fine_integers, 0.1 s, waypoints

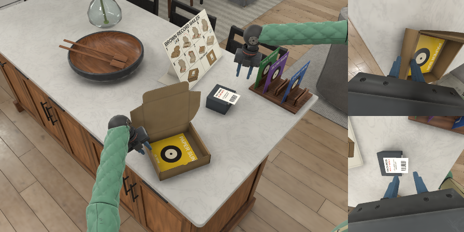R 872 -292 1134, 3 5 -100, -80 -60 -5, 38. L 865 253 986, -10 -42 -90, -20 -88 43, 26. Base. Camera 141 614 2049, 56 -39 -73, -58 -82 0
87162,-29190,113397,-27591,13802,-13,3806,86503,25291,98563,26827,-3068,-708,2604,0,0,0

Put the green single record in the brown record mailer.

88474,-34781,114256,-27041,15176,-6,3806,86508,25333,98190,26948,-2947,-691,2561,2,3,4
